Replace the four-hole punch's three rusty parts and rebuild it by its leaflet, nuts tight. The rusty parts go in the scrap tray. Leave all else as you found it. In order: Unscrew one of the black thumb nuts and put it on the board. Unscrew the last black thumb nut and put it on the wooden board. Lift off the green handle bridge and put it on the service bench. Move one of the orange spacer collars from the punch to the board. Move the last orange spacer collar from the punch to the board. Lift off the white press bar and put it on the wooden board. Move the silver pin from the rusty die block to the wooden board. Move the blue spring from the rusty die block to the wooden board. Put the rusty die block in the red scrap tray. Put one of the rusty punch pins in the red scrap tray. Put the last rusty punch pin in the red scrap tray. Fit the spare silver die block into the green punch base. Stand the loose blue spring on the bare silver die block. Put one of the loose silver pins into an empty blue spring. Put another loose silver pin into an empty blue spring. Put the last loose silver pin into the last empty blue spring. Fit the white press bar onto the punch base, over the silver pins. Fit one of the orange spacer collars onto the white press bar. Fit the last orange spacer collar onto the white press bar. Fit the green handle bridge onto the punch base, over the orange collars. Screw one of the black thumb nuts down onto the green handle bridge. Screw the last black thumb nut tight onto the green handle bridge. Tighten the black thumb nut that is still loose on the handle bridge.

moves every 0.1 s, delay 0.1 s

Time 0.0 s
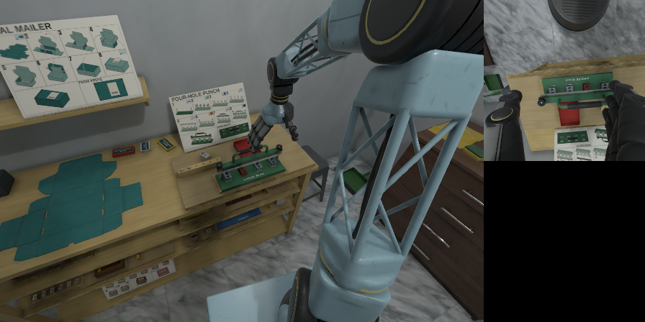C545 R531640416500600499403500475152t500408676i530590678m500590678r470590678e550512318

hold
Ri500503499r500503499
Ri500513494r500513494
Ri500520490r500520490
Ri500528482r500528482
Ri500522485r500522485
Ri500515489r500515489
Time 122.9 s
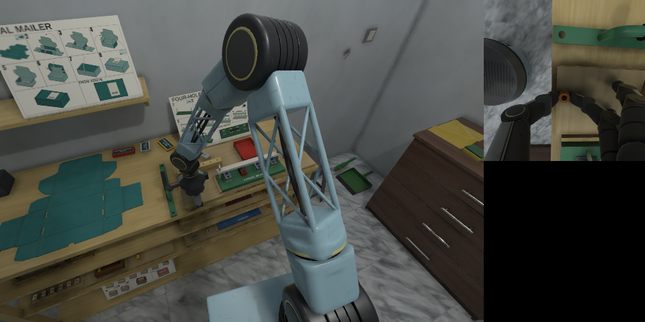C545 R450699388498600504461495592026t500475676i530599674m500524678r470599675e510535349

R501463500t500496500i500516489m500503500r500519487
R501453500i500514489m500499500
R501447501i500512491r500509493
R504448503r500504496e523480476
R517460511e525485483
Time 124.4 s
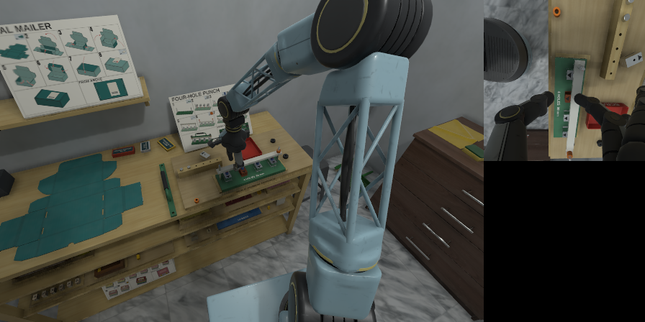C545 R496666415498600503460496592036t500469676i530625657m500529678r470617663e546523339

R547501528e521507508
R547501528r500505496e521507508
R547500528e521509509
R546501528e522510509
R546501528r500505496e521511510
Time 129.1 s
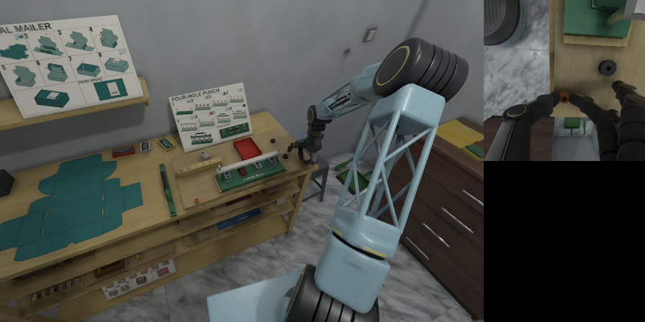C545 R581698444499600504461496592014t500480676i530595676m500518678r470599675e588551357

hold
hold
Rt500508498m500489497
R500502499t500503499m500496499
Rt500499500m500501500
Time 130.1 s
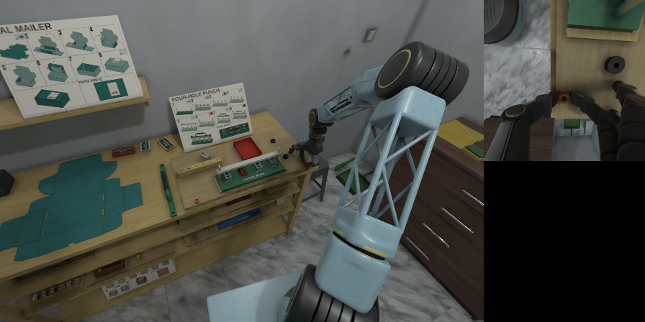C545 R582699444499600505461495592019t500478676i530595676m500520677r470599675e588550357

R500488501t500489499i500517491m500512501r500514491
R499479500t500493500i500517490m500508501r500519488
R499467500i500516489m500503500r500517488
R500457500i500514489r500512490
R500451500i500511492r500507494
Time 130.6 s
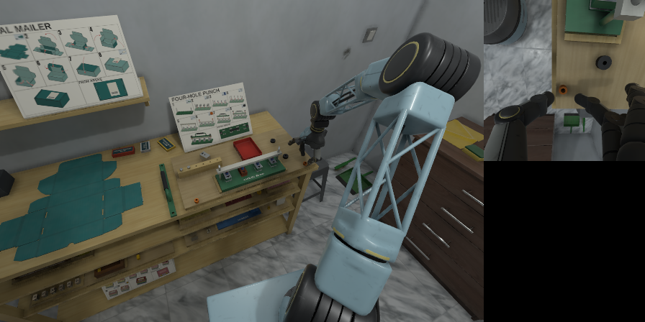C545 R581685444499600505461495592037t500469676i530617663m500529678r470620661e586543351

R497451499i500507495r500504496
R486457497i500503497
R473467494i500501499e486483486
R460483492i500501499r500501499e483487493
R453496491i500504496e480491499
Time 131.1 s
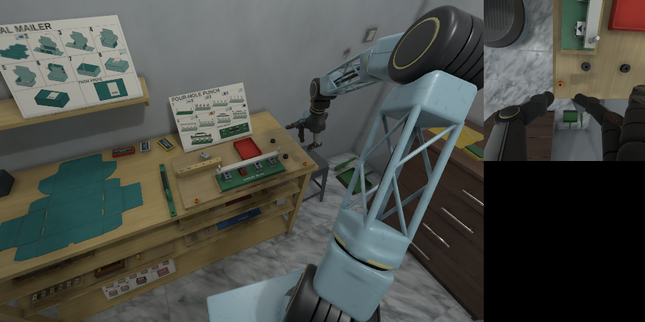C545 R571666442499600505461495592037t500469676i530622660m500529678r470624657e579532342

R450502491i500504496
R450502490
R450501489
R450502490i500504496
R450503490
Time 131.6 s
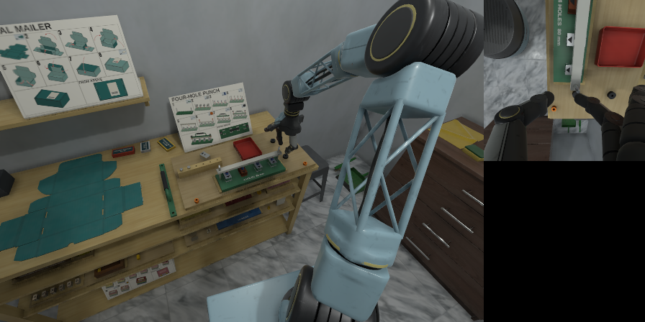C545 R543667437499600505461495592037t500469676i530622660m500529678r470624657e566529343

R450502490e481498503
R450501489
R451502490
R454508491
R461514492
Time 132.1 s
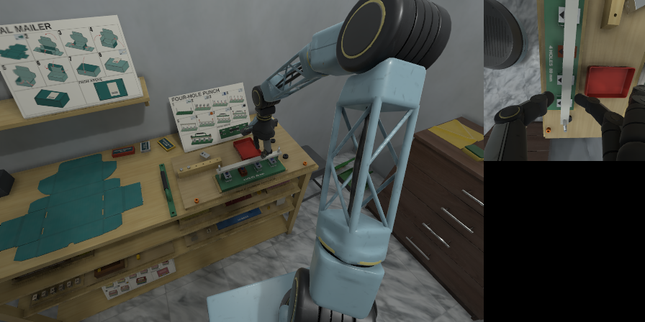C545 R516669431499600505461496592037t500469676i530622660m500529678r470624657e554528345

R477518495
R491517498
R498511499
hold
hold
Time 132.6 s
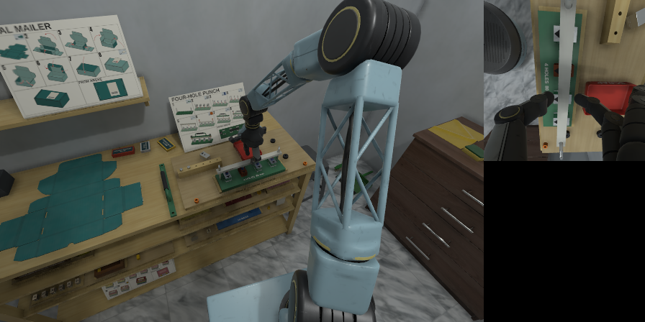C545 R510676430499600504461496592037t500469676i530622660m500529678r470624657e550530349

hold
hold
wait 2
R501506500499499501500t500504500i500503497m500497500
R501513500t500505500m500495500
R501515501t500505500m500495500
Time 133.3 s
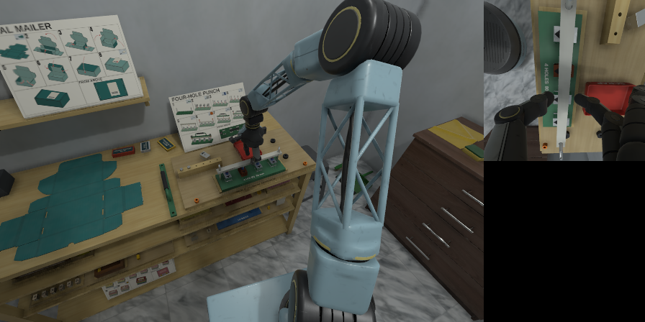C545 R510677430498600504461496592034t500470676i530622660m500528678r470624657e551532351

R500512500t500505500m500495500
R500506499t500505500m500495500
Rt500505500m500495500
Rt500505500m500495500
Rt500501500m500498500
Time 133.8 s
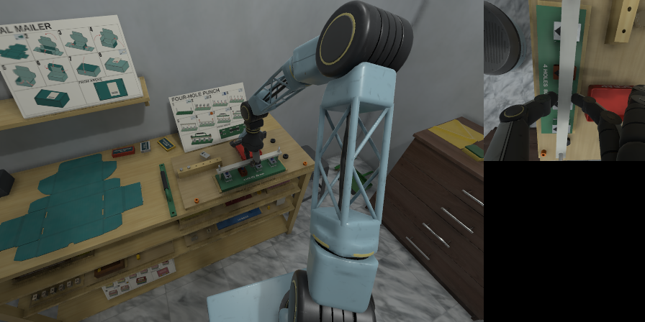C545 R510681430498600504461496592021t500477676i530621660m500521679r470624657e551533352

R500500500t500509496i500502499m500485494r500497503
Rt500518492i500498502m500472487r500495505
R500498500t500524489i500494505m500463481r500493506
R500494500i500492506r500492506
R500491500t500523490i500492506r500492506
R500488500i500493505r500492506
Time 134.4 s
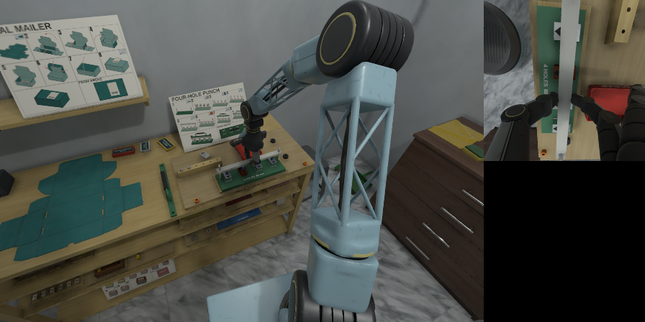C545 R510680430498600504461496592017t500479675i530615665m500519678r470616664e551532351

R500484500i500492505r500492505e505495493
R500480500i500492505r500492505
R501479500i500493504r500492505
R500479500i500493504r500492505
R499480500i500494503r500492505
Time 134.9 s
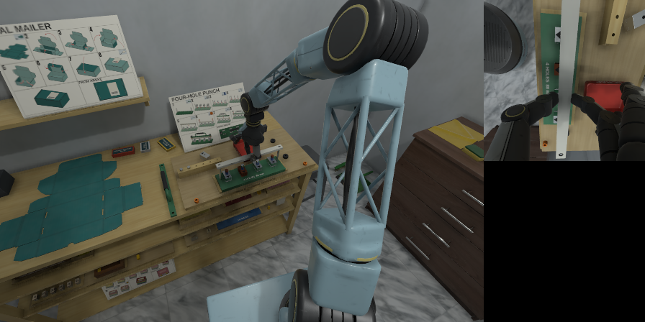C545 R510671430498600504461496592017t500479675i530605672m500519678r470605671e552528346

R501480502
R508482508500503500500i500496502r500496502
R515487515500508500500i500496502
R523496524499518500500
R529505531499528500500
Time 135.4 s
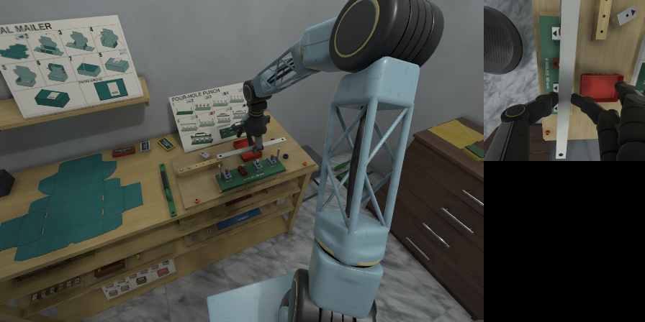C545 R515662435498600504469496595017t500479675i530598675m500519678r470597676e553528345

R532508534500533500500i500498500r500499500
R532508533501533500500
R531507533501533500500
R532508533500533500500r500498500e501517520
R532507533500533500500e502519521
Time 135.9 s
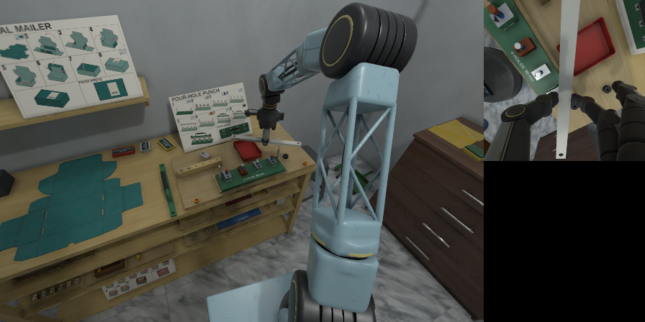C545 R532667453501600503530497595017t500479675i530595676m500519678r470596676e552537356

R532508533501533499500
R531509533501533499500
R529513531501533500500
R523524524501532500500
R515536516501529499500
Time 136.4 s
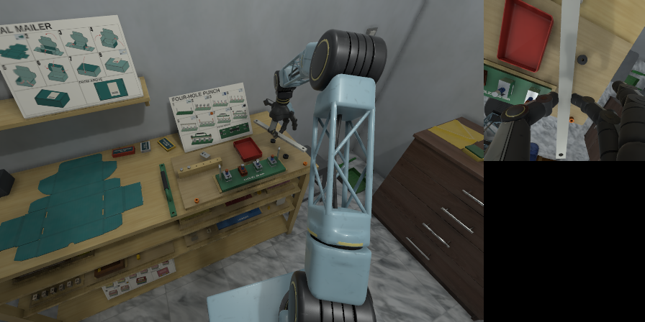C545 R549673470502600502581497558017t500479675i530595676m500519678r470594676e551550368

R506544508501518499500
R501546502
R500537499e503517511
R499525499
R500512498
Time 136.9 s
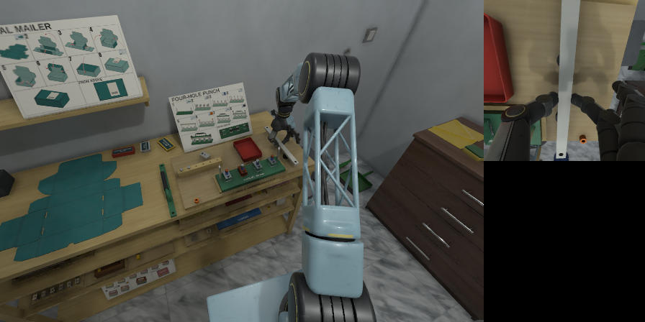C545 R552695473504600501592496539017t500479675i530595676m500519678r470594676e550561376

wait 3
R500502500t500518493m500472488
Rt500506498m500490497
Rt500499500m500500501
Rm500501500
Rt500499500
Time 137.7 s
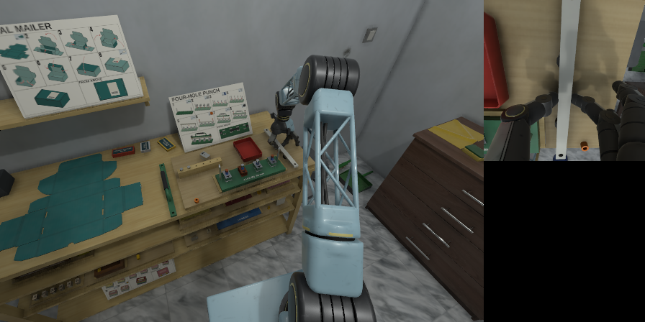C545 R552696473504600502592496539020t500477675i530595676m500521678r470594676e550561377

Rm500500499
R500497500t500497500i500504498m500502500r500504498
R500492500t500494500i500512494m500505500r500512494
R499484499t500493500i500520489m500505500r500516491
R497477497t500496500i500520488m500503500r500521488
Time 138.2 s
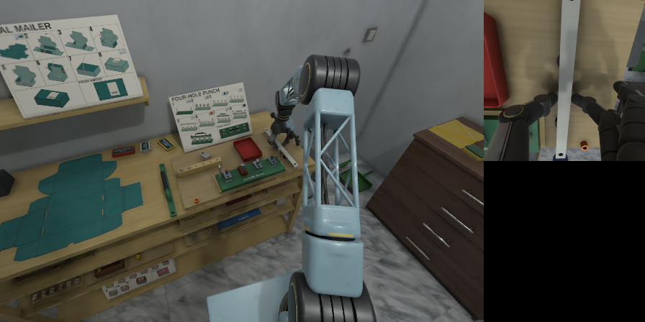C545 R552695473504600502592496539027t500474676i530602672m500524678r470601673e550559376

R488471489t500499500i500517488r500515491
R479470481500499500500i500511492r500511492
R476478478500493500500i500507494r500508494
R479489480499486500500
R481496482499482500500
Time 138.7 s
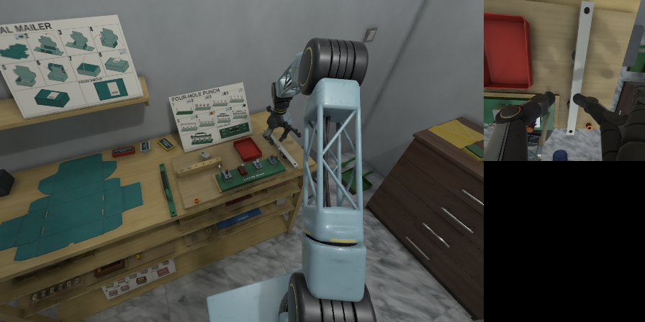C545 R543681465504600503589495546032t500471676i530623658m500526678r470622659e546547367

R481495482499482500500i500501499
R481495481500482500500r500501499
R481495483500482500500
R482495482499482500500
R481495482499482500500e504490490
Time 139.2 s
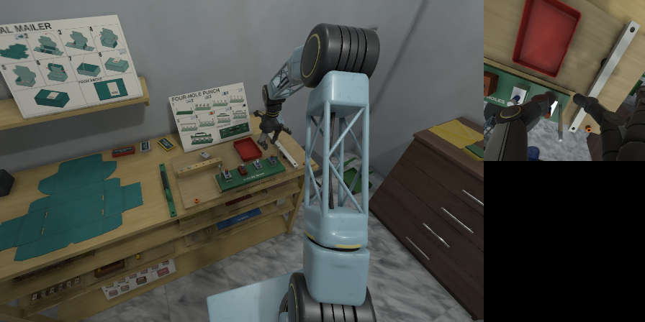C545 R532679455503600504567495574032t500471676i530624657m500526678r470625657e545540360

R481495482500482500500
R481495483500482500500
R481495482500482500500
R481495482499483500500
R481495482499482500500
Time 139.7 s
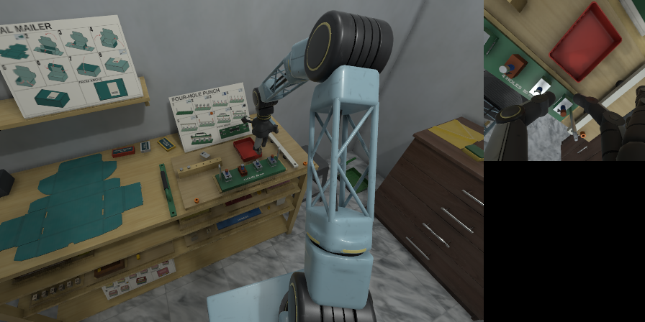C545 R522677446502600505538495592032t500471676i530624657m500526678r470625657e546535355

R481495482500482501500
R482495482500482501500
R482495482500482500500
R481496483500482500500
R480495482499483500500
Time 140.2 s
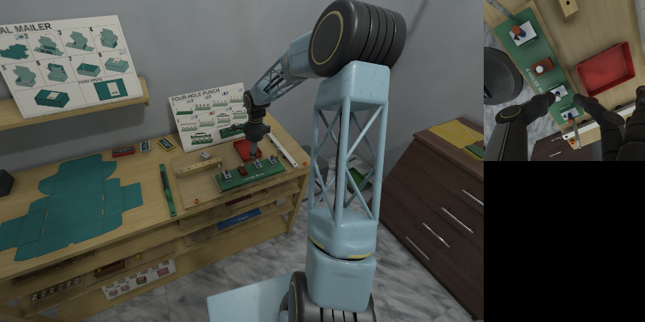C545 R512674436500600505504495600032t500471676i530624657m500526678r470625657e546531350

R481495482499483500500
R482499483500482500500e504497496
R484507485500482500500
R489513489500484500500
R493514494499488501500
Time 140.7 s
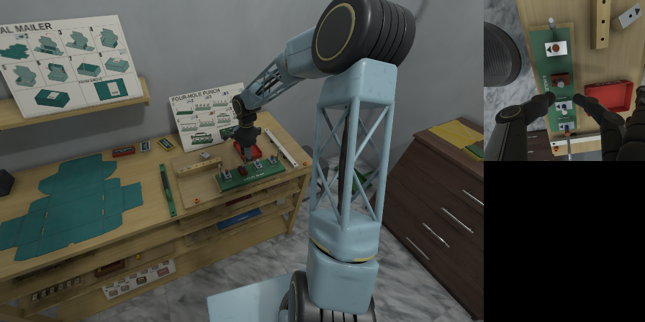C545 R502675427499600505470495595032t500471676i530624657m500526678r470625657e546530349

R497512497499492501500
R500506500500496500500
hold
hold
hold
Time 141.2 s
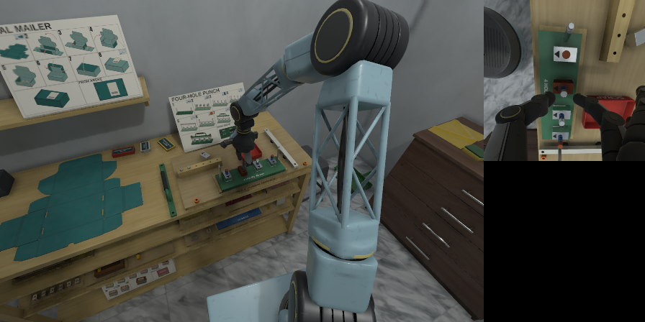C545 R501679426498600504460495592032t500471676i530624657m500526678r470625657e547531351

hold
hold
hold
R500507500t500501500m500498500
R500514500t500504500m500495500
R501515500500501500500
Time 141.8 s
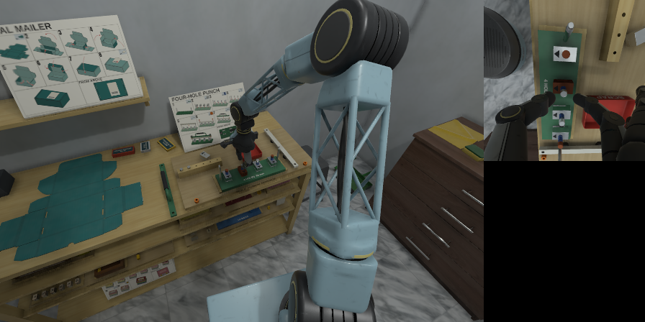C545 R501681426498600504461495592031t500472676i530624657m500526678r470625657e547533352

R500511500t500504500m500495500
R500505499t500504500m500495500
Rt500504500m500495500
Rt500504500m500495500
R500500500t500504500m500495500
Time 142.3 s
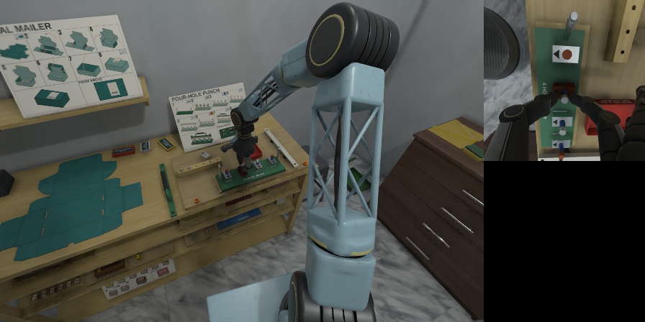C545 R501685426498600504461495592018t500477675i530624657m500518678r470625657e546534354

Rt500504500m500495500
Rt500504501m500495500
Rt500501499m500496498r500499501
Rt500506497i500495504m500488494r500494505
R500498500t500511495i500493506m500481491r500493506
